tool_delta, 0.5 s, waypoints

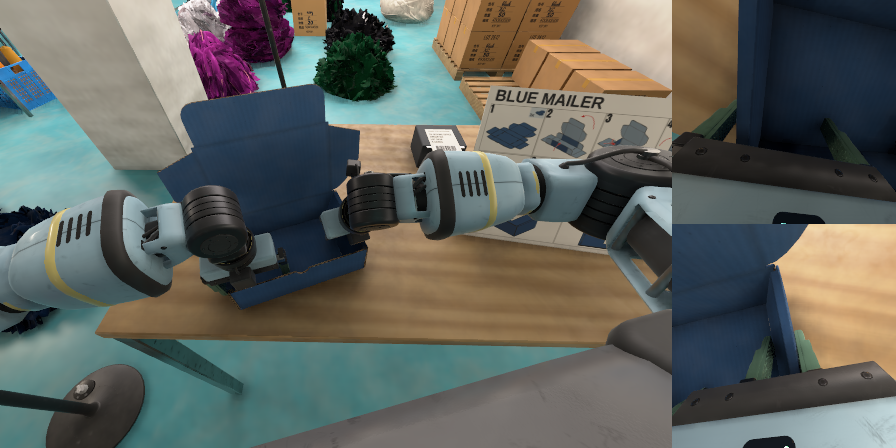R 12 440 361, -19 85 49, 94 0 35, 30. L -157 457 242, -2 99 14, 96 -2 29, 109. Base. Head -13 50. Camera 472, 0 76 64, 100 0 0

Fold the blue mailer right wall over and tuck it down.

R502509500500499499486 L499499508503500501501 B500500500 E499500
